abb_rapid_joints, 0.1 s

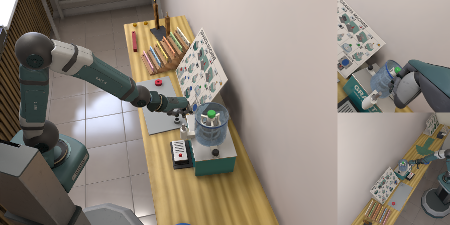R joints 56 11 130 -11 0, 361 -416 1072, 13 -19 -97, 55 -81 23, 0, tips 21 44 84, 17 50 125, 6 44 76. Torso joints 692. Base. Camera -386 -654 1954, 63 25 -74, 31 -95 -6
MoveAbsJ [55.8,11.3,129.7,-11.0,0.1], vmax, fine, tool0;
g_MoveTo 0.0;
Set_thumb [21.0,44.3,83.6];
Set_index [17.1,50.2,125.3];
Set_middle [6.1,43.6,76.3];
Set_torso [692.2];
Set_base [0.0,0.0,0.0];

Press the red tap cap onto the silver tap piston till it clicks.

MoveAbsJ [55.8,11.4,129.6,-11.0,0.0], vmax, fine, tool0;
g_MoveTo 51.6;
Set_thumb [15.9,3.6,124.5];
Set_index [21.0,98.4,126.5];
Set_middle [5.5,83.6,122.1];
Set_base [0.1,0.0,0.0];
